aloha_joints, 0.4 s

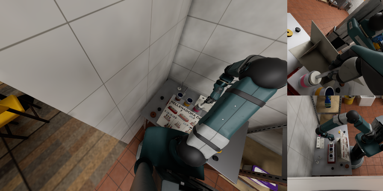R joints 26 39 92 86 170, 435 -189 304, 3 10 -99, -95 30 0, 3, tips 15 37 125, 24 55 125, 7 56 126. Torso joints 755. Base. Camera 5 189 931, 49 12 -86, 24 -97 0
[0.446, 0.680, 1.613, 1.503, 2.967, 0.03, 0.015, 0.037, 0.125, 0.024, 0.055, 0.125, 0.007, 0.056, 0.126, 0.755, 0.000, 0.000, 0.000]

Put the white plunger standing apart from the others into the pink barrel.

[0.448, 0.681, 1.626, 1.488, 2.965, 0.00, 0.016, 0.047, 0.122, 0.023, 0.051, 0.124, 0.006, 0.051, 0.123, 0.755, 0.000, 0.000, 0.000]
